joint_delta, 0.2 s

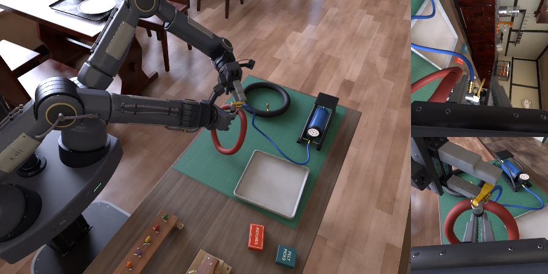R joints -62 78 -18 54 65 23 111, 439 451 173, 21 79 -57, 97 -26 0, 5. L joints 73 32 22 84 53 76 141, 460 476 222, 71 -66 -25, 15 -21 97, 38. Torso joints 514. Camera 746 -215 875, -35 57 -74, 86 51 -1

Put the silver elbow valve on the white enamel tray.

R499501498499499501503495 L507498497496498512502508
